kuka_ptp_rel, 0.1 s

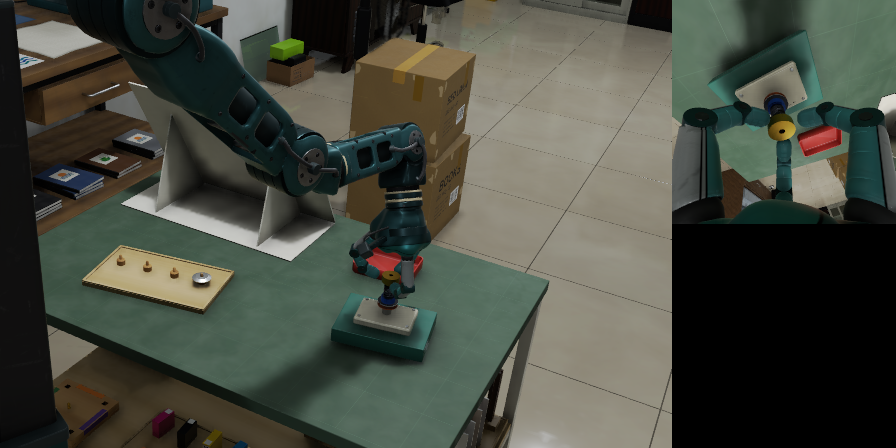R joints -12 38 48 -24 -100 -61, 562 82 107, 7 20 -98, 32 93 21, 35, tips 0 -26 137, 22 13 137, -22 13 136. Torso joints 831. Base. Camera -297 -812 871, 56 68 -47, 80 -60 7

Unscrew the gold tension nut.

PTP_REL {A1 0.39, A2 0.95, A3 -1.93, A4 4.30, A5 -2.28, A6 11.53}
